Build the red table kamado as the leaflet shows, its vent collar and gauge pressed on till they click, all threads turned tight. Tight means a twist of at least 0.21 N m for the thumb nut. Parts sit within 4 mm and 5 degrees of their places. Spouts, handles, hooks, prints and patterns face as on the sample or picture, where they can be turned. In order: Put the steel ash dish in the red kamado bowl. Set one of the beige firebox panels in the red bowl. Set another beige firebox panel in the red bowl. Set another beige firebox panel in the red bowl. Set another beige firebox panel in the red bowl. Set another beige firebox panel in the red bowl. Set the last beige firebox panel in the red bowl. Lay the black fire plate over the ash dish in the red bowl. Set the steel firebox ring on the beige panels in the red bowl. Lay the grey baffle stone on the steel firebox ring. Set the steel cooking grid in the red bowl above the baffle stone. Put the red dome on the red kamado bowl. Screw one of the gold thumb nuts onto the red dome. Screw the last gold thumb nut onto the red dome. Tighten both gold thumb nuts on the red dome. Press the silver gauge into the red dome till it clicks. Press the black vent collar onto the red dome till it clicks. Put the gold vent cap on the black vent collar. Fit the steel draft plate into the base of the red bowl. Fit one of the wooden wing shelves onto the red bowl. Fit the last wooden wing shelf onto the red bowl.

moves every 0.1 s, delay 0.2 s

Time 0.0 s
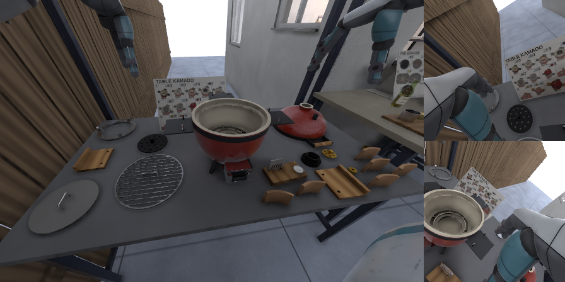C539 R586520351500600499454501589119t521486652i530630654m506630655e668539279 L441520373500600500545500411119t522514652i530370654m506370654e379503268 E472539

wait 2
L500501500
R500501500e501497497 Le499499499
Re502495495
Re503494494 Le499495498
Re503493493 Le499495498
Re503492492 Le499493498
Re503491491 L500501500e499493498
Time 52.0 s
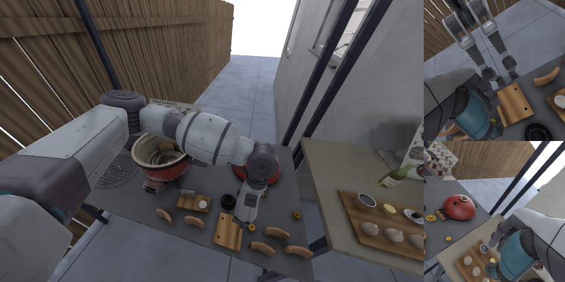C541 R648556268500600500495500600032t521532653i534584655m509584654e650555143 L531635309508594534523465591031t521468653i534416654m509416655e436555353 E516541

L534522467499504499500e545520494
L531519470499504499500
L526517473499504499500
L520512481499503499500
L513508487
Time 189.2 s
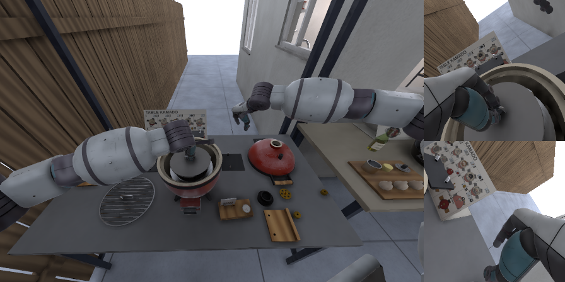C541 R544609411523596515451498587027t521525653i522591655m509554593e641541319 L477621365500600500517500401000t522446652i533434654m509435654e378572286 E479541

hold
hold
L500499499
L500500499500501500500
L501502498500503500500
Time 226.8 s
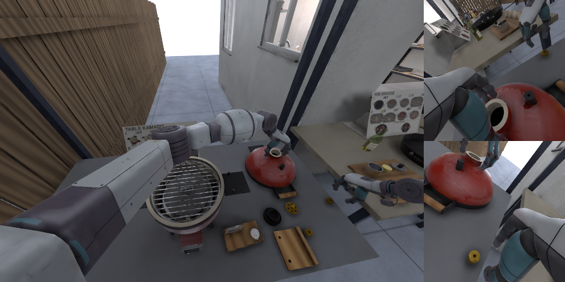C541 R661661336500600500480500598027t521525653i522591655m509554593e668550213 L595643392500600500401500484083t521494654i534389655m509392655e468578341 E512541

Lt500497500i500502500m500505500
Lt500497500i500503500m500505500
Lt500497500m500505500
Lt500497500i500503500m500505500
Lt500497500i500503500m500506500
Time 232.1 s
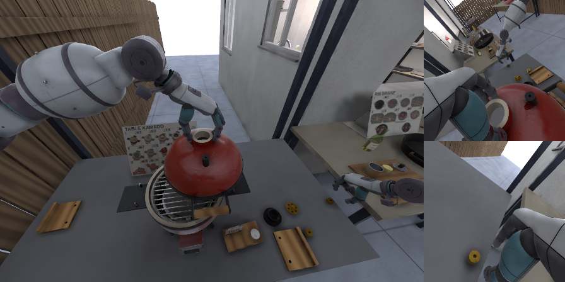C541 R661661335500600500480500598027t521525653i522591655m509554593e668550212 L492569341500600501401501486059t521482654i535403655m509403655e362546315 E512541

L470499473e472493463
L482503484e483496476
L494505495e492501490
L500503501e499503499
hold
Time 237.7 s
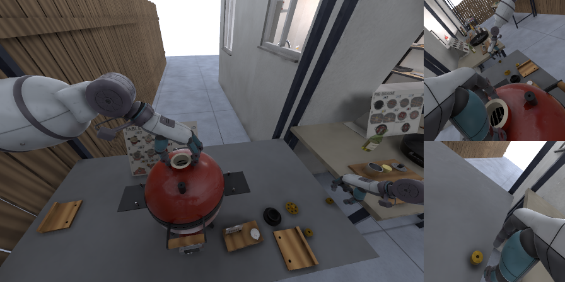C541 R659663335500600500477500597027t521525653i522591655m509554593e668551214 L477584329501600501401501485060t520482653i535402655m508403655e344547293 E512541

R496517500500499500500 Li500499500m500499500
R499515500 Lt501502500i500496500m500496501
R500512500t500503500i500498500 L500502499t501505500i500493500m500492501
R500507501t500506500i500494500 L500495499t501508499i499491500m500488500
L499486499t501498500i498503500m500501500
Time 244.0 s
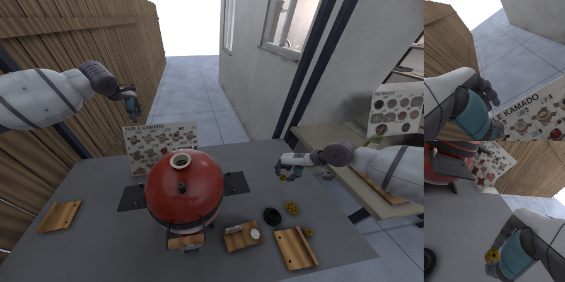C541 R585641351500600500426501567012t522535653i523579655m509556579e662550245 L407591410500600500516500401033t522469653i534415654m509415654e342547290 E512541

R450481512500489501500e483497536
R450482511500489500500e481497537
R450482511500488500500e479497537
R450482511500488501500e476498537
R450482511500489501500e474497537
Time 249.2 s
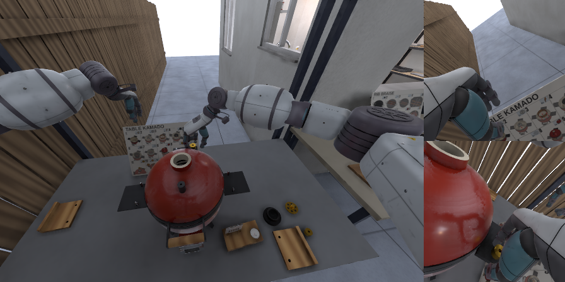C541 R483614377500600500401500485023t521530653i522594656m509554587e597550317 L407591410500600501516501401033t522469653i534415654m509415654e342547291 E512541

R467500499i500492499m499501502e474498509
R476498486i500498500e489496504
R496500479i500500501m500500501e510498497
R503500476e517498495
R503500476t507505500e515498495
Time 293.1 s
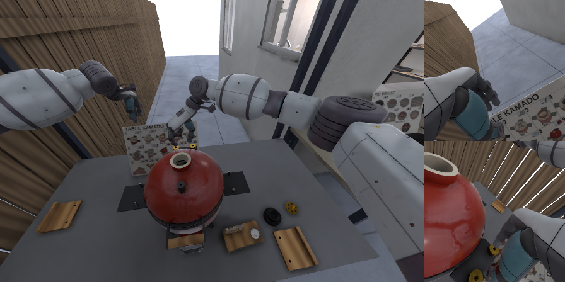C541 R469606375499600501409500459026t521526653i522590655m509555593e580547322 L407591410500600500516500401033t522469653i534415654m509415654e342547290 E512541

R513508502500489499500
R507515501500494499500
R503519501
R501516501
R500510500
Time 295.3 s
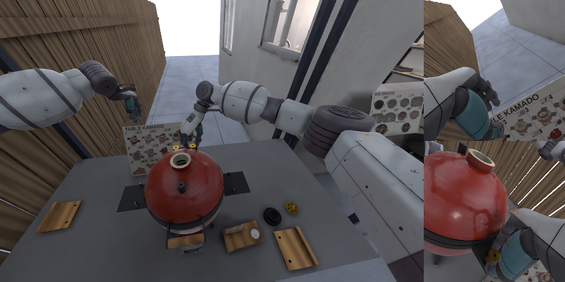C541 R479614376500600500421500439013t521535653i523581655m509555593e579552322 L407591410500600500516500401033t522469653i534415654m509415654e342547290 E512541

Rt504543481m500500496
R500500500m500500496
Rm500500496
hold
Rt505543481m500500496
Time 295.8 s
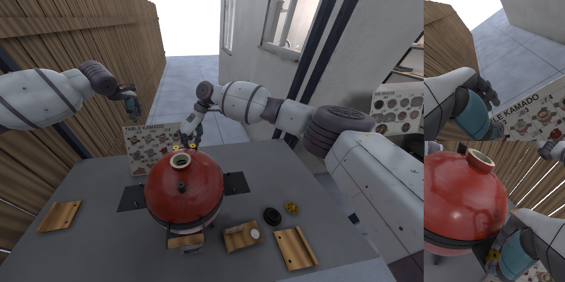C541 R479614376500600500420500439010t522536653i523579655m509554586e579552322 L407591410500600500516500401033t522469653i534415654m509415654e342547290 E512541

R500501500500502500500
R500500500500506500500m500500497e506497499
R500500500500508500500m500501498
R500500500500508500500
R500500500500508500500
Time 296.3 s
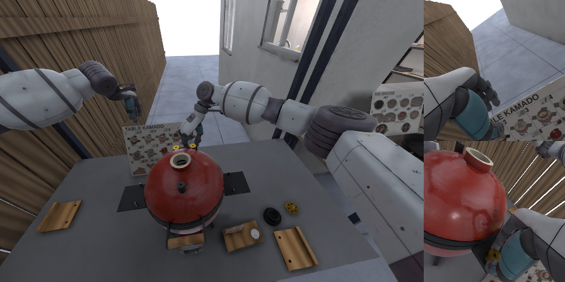C541 R479614376500600500418500443010t521536653i523579655m509554581e580552322 L407591410500600500516500401033t522469653i534415654m509415654e342547290 E512541

R500500501500508500500
R500500501500508501500
R499500501500508501500
R499500501500508500500e508495498
R500500501500508500500t511543481m500501499
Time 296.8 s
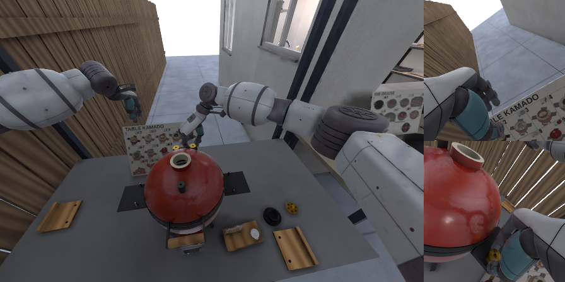C541 R479614376500600500410500456010t518537652i524578655m509555580e585552320 L407591410500600500516500401033t522469653i534415654m509415654e342547290 E512541

R499500501500508500500
R499500502501509500500t514543481i508457478
R500500502501509500500
R500500502500509500500
R500500502500509500500
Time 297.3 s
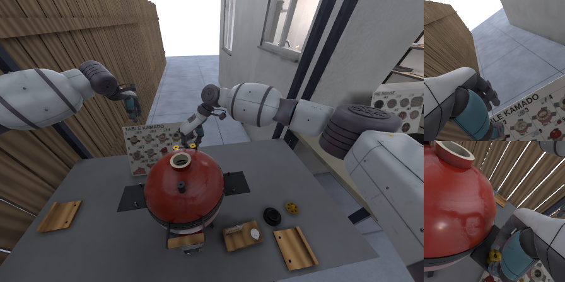C541 R479614376500600500405500470010t515536652i525577654m509556579e589550319 L407591410500600500516500401033t522469653i534415654m509415654e342547290 E512541

R500500503501509500500t518543481
R500500503501507500500
R500500503500505501500
R500500502500504500500t519544480i507459479e503495499
R500500502501504500500e503493499
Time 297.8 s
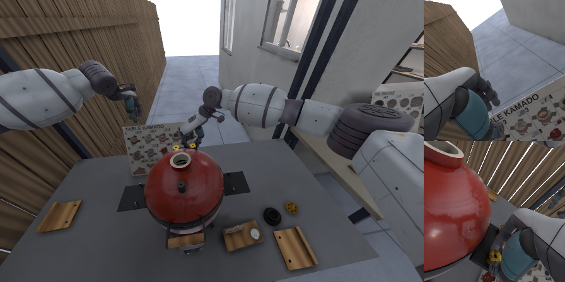C541 R479614376500600500401500483010t513537652i525577654m509556579e593549318 L407591410500600500516500401033t522469653i534415654m509415654e342547290 E512541

R500500502501504500500
R500500502500504500500t520544480
R500500502500504500500
hold
R500500501500503500500t520545479
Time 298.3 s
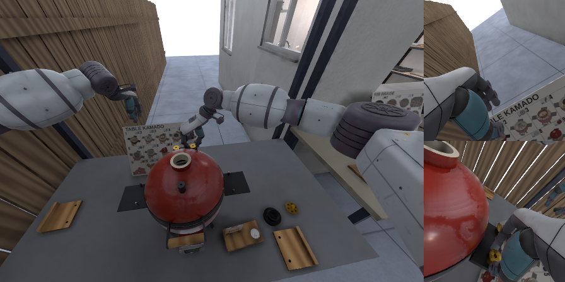C541 R479615376500600500401500489010t514536652i525577654m509556579e594548318 L407591410500600500516500401033t522469653i534415654m509415654e342547290 E512541

R500500501500504500500
R500500501500504500500
R500500501501504500500t521545479
R500500500500499500500
hold
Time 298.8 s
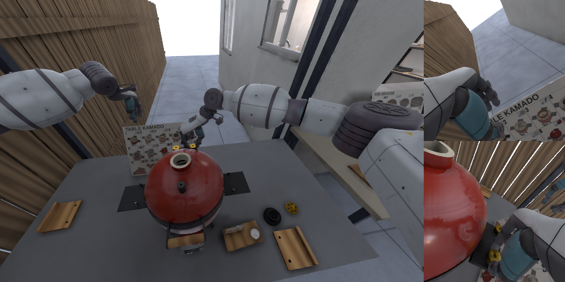C541 R479615376500600499400500493010t515536652i525577654m509556579e595547317 L407592410500600500516500401033t522469653i534415654m509415654e342547290 E512541

hold
hold
Rt520545479i507459480
Rt515531489i504472489
Rt504508498i501493498
Rt499500500i499500500
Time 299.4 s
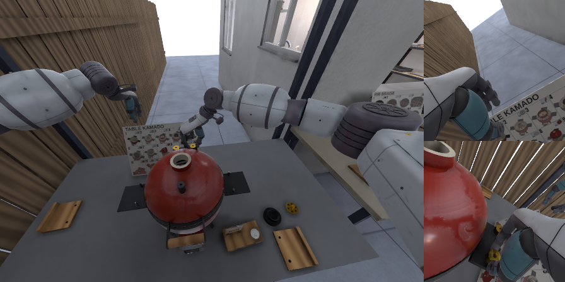C541 R479615376500600499400500491010t517536652i525577655m509556579e595548317 L407592410500600500516500401033t522469653i534415654m509415654e342547290 E512541

Rt498499500i497500500
Ri499500500
R500500500500501500500t501500500i499500500
Rt501497499i499503499
Rt503494500i498508499m500499505
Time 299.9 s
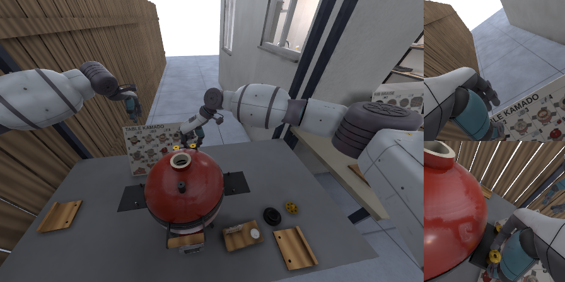C541 R479615376500600499400500492014t516533653i525579655m509556579e595548317 L407592410500600500516500401033t522469653i534415654m509415654e342547290 E512541

Rt505494500i497509499m500498509
Rt504498501i498505500m500498509
Rt502501501i499500501m499500507
Rm499500505
hold
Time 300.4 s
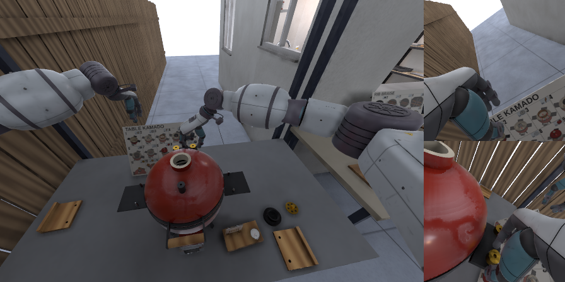C541 R479614376500600499400500493023t521528653i522588654m509554588e595548317 L407592410500600500516500401033t522469653i534415654m509415654e342547290 E512541

Rm500500503
R500500500500499500500
R500500500500497500500
R500500500500493500500
R500500500500489500500
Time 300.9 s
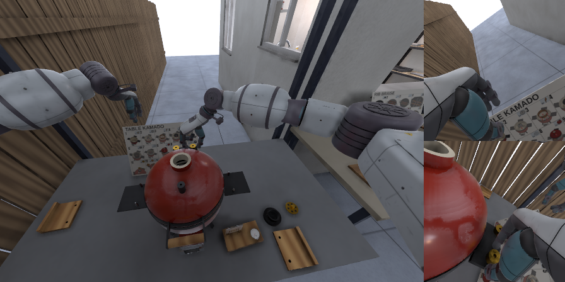C541 R479614376500600499400500492021t521529654i522587655m508554593e595548317 L407592410500600500516500401033t522469653i534415654m509415654e342547290 E512541

R500500500500486500500
R500500501500484500500e485503505
R500500501500483500500
R500500500500482499500
R500501500500483499500
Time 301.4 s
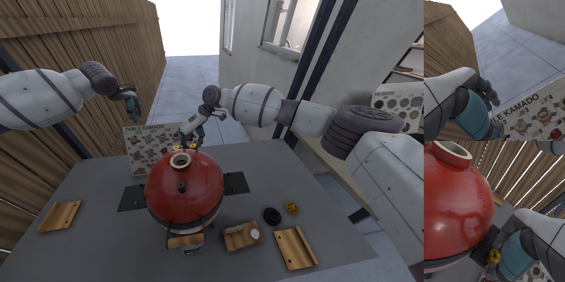C541 R479614376499600500405499468021t521529654i522586655m508554593e590551319 L407592410500600500516500401033t522469653i534415654m509415654e342547290 E512541

R499500500500484499500
R500500500501487499500
R500500500500490500500
R500500500500494500500e493497502
R500500500
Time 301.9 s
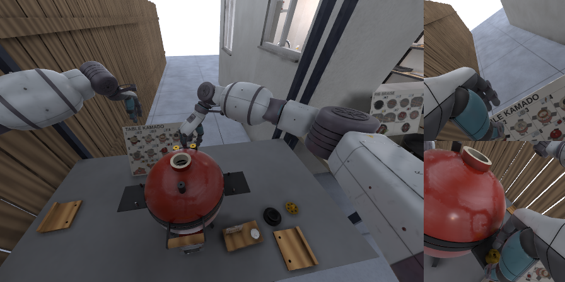C541 R479615376500600500418500443021t521529654i522586655m508554593e581553321 L407592410500600500516500401033t522469653i534415654m509415654e342547290 E512541

hold
hold
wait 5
Rt500504500i500496500
R501500499t501506500i501493500
Rt500506500i501493500
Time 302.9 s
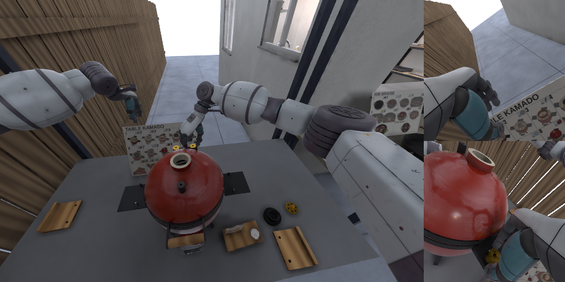C541 R479615376500600500420500440021t521529654i522586655m508554593e579552322 L407592410500600500516500401033t522469653i534415654m509415654e342547290 E512541

R500500500t500505500i501493500
Rt500503499i500495499
Rt502521493i503478492m500500497
R500500500t504537485i507463483m500499496
Rt506545480i509456478
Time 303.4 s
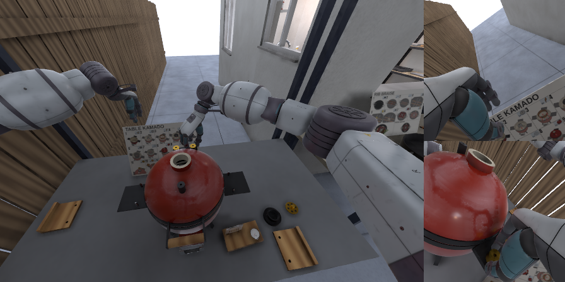C541 R479615376500600500420500440012t521534654i523580656m508554593e580552322 L407592410500600500516500401033t522469653i534415654m509415654e342547290 E512541

Rm500500496
Rt506545480m500500496
Rm500500496
Rm500500496
hold
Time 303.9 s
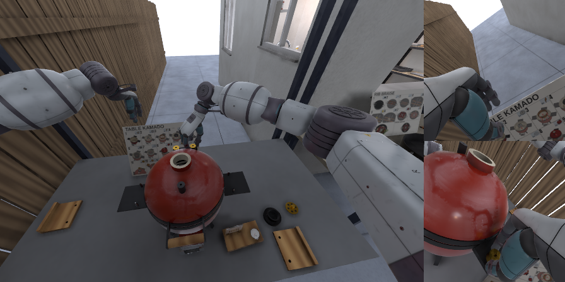C541 R479615376500600500420500440010t521536653i523578655m509554586e580552322 L407592410500600500516500401033t522469653i534415654m509415654e342547290 E512541

Rm500500496
hold
R500500500500504500500m500501497
R500499500500507500500
R500499500500508500500
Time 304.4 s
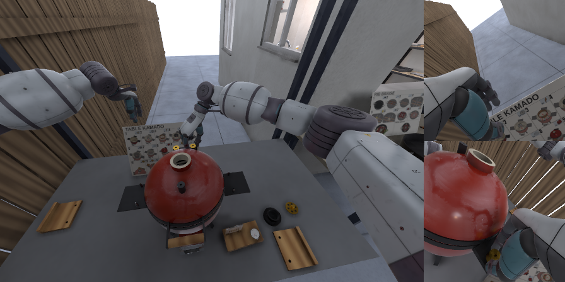C541 R479615376500600500420500440010t521536653i523578655m509554581e580552322 L407592410500600500516500401033t522469653i534415654m509415654e342547290 E512541

R500499501500508500500m500501499
R500499501500509500500
R499499501500509500500
R499499501500509500500
R499499502501508500500t510545480e509495498
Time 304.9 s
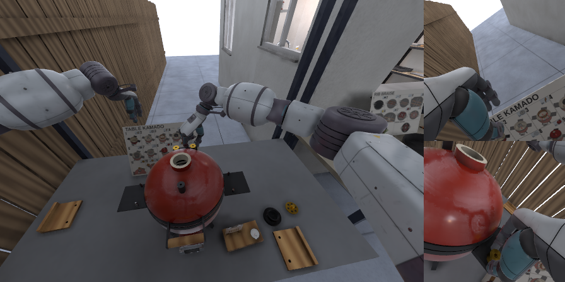C541 R479615376500600500412500453010t518536653i524578655m509556579e584552321 L407592410500600500516500401033t522469653i534415654m509415654e342547290 E512541

R500499502501508501500
R499499502500509501500
R499499503500509500500
R499499503501509500500t513545480
R499499503501509500500
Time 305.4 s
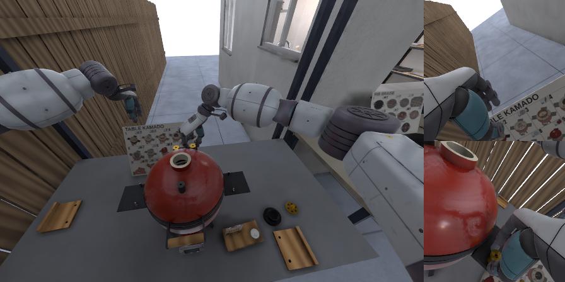C541 R479615376500600500406500467010t517536653i525577655m509556579e589551319 L407591410500600500516500401033t522469653i534415654m509415654e342547290 E512541

R499501501500498500500
hold
R499500502t515545479
hold
hold
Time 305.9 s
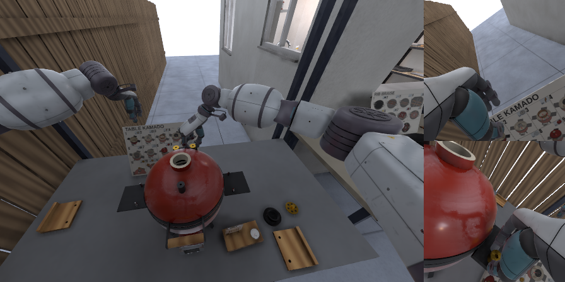C541 R479615375500600500405500469010t518536653i525577655m509556579e590551319 L407591410500600500516500401033t522469653i534415654m509415654e342547290 E512541

hold
R499500501500501500500
R499500501500504500500
R499500501500508500500
R499500501500509500500t514546479i507459479
R499500502500509500500e507494498
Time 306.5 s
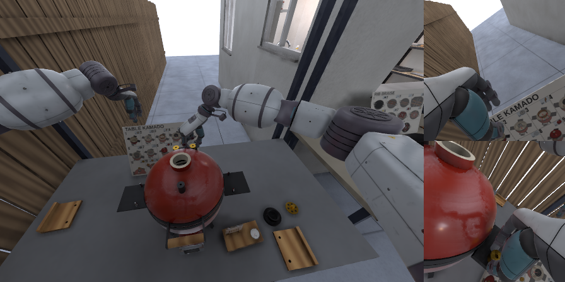C541 R479615375500600500404500471010t518536653i525577655m509556579e590551319 L407591410500600500516500401033t522469653i534415654m509415654e342547290 E512541

R499500502500509500500
R499500502500508500500t516546479
hold
R500500500500500500500
Rt517546478
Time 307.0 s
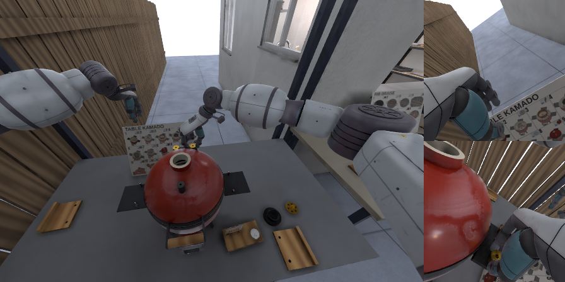C541 R479615375501600499401500484009t517536653i525577655m509556579e593549318 L407591410500600500516500401033t522469653i534415654m509415654e342547290 E512541

hold
hold
hold
Rt517544480i506460480
Rt509522494i502480493
Rt499500500i500499500
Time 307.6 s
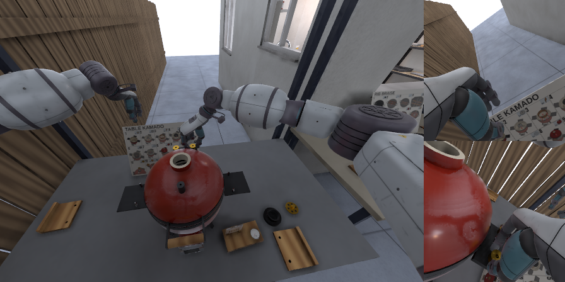C541 R479615375500600499401500483009t518537653i525577655m509556579e594550317 L407591410500600500516500401033t522469653i534415654m509415654e342547290 E512541

Rt500499500i500501500
hold
Rt502501500i500501500
Rt501500500
Rt502496500i499505500m500500501
Rt503492499i497510499m500499507
Rt503491500i496513499m500500507
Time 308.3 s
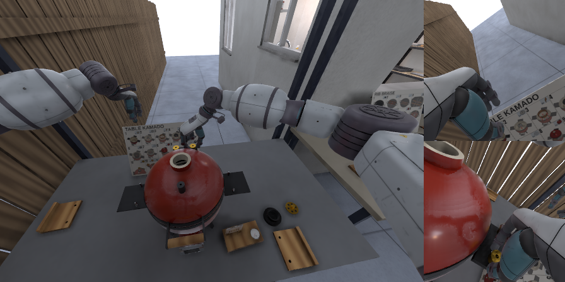C541 R479614375501600499401500484014t517533653i525580655m509556579e594549317 L407591410500600500516500401033t522469653i534415654m509415654e342547290 E512541

Rt502495500i498507500m500500507
Ri499502500m500500507
Rm500499506
Ri500499500m500500503
Rt501501500m500500502
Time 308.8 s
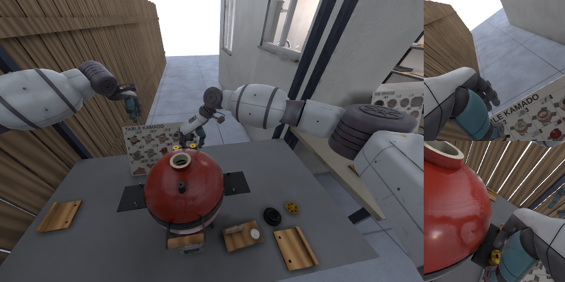C541 R479615375501600499401500484028t521525653i522591654m509555590e594549317 L407591410500600500516500401033t522469653i534415654m509415654e342547290 E512541

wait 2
R500494500
R499486500
R495481500500497500500
R489483499500492500500
R482489499500487500500e476496509
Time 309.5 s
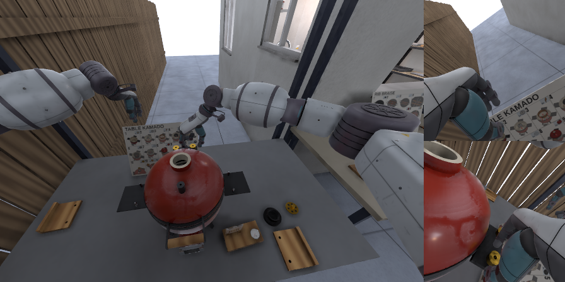C541 R479612375500600499401500485027t521526653i522591655m509554593e594548317 L407591410500600500516500401033t522469653i534415654m509415654e342547290 E512541

R476495498500484500500
R473500498500482500500
R473500499501481500500
R475500498501482500500
R478501498501485499500e464499506
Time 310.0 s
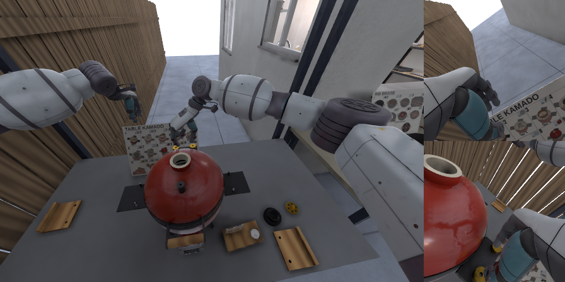C541 R469606374500600499408500461026t521526653i522591655m509554593e581548322 L407591409500600500516500401033t522469653i534415654m509415654e342547290 E512541

R484507499500489499500e472500504
R491513500500494500500e483505502
R497519500500497500500
R500516500
R501512500
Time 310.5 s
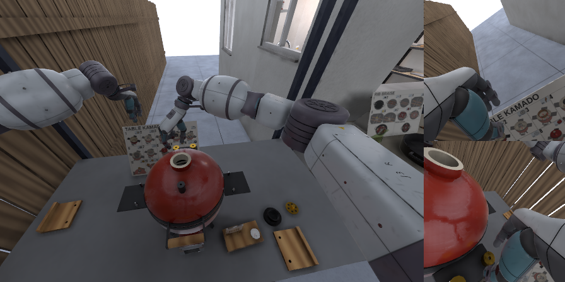C541 R459610374500600500420500440026t521526653i522591655m509554593e564550325 L407591410500600500516500401033t522469653i534415654m509415654e342547290 E512541

hold
hold
hold
Rt500499500
Rt500503500i500497500
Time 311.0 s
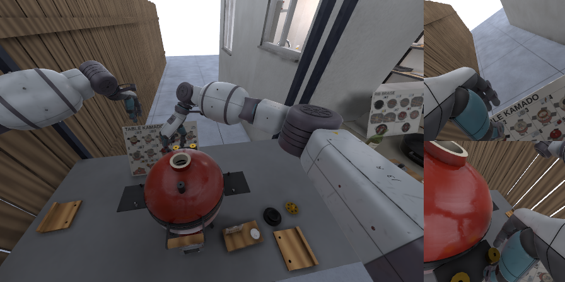C541 R459614374500600500421500439026t521526653i522591655m509554593e563553325 L407591410500600500516500401033t522469653i534415654m509415654e342547290 E512541

Rt500504500i500496500
Ri500496500
Rt500503500i501496500
Rt500503500i501496500
Ri501496500
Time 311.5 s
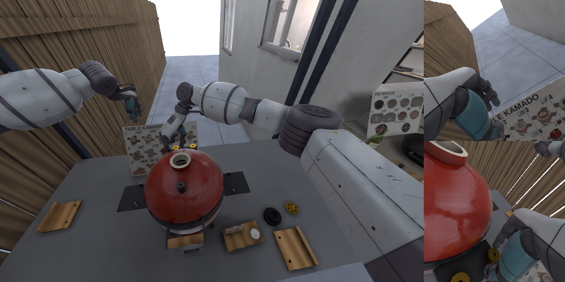C541 R459614374500600500421501439021t522529653i522587655m509554593e563553325 L407591410500600500516500401033t522469653i534415654m509415654e342547290 E512541

Rt500503500i500496500
Rt500503500i500496500
Rt500503500i500499500
Rt500503500i500501500
Rt499500500
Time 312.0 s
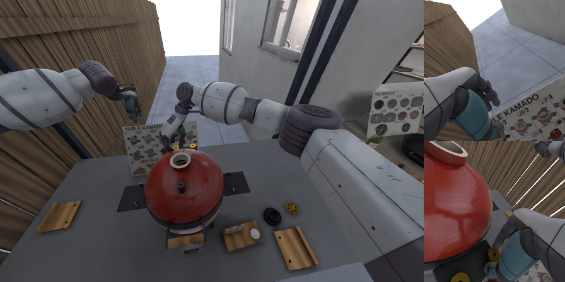C541 R459614374500600500421501439015t522533653i523582655m509554593e563553325 L407591410500600500516500401033t522469653i534415654m509415654e342547290 E512541

Rt501516496i502482495m500500498
Rt503529490i505469489m500499496
Rt502524492i504474491
Rt503525492i505474491m500500496
Rm500500496
Rt502519495i503480494m500500496
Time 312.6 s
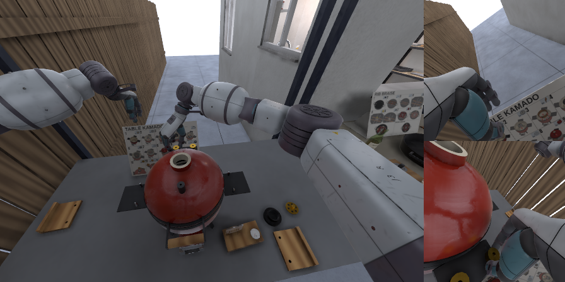C541 R459614374500600500421501439010t521536652i523580654m509554589e563553325 L407591410500600500516500401033t522469653i534415654m509415654e342547290 E512541

Rt503523493i503475492m500500496
Rt504528490i504471489m500500496
R500500500t504531489i505468488m500500496
R500500500500502500500t505535486i506464484m500500496
R500500500500506500500t505539484i506461482m500501497
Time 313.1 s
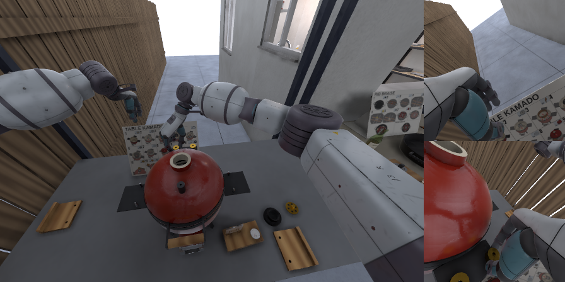C541 R459614374500600500421500439010t521536653i525580655m509554582e563553325 L407591410500600500516500401033t522469653i534415654m509415654e342547290 E512541

R501500500500508500500t506541482i508460481
R501500499500508500500t505535486i506465485m500502498
R500500499500508500500t506532488i506467487m500501499
R500500500500508500500t507536485i506463483e510496499
R500500499500508500500t508541482i508460481
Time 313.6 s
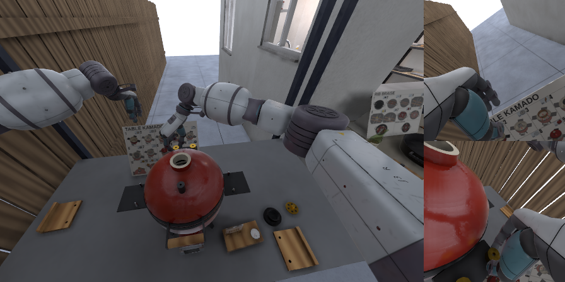C541 R459614374500600500414500449010t519537652i525579655m509556578e567553324 L407591410500600500516500401033t522469653i534415654m509415654e342547290 E512541

R500500500500508500500t509542481i508458480
R500500500500508500500
R500500500501509500500t511542481
R500500499501509500500
R500500500500508501500
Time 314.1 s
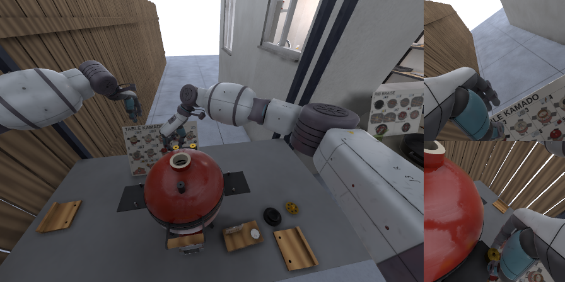C541 R459614374501600500407501462010t517537652i525578654m509556578e571552324 L407591409500600500516500401033t522469653i534415654m509415654e342547290 E512541

R500500500500508501500t514542481i507459480
R500500500500509500500e509493499
R500500501500507500500
Rt516543480i507460480
hold
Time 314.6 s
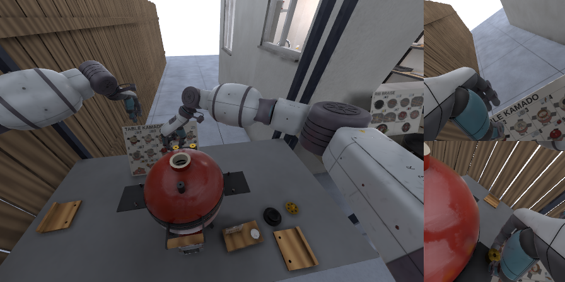C541 R459614374500600500403500476010t515537652i524578654m509556578e576550323 L407591409500600500516500401033t522469653i534415654m509415654e342547290 E512541

hold
Rt517543481
R500499500501503500500
R500500500501506499500
R500500500500508500500
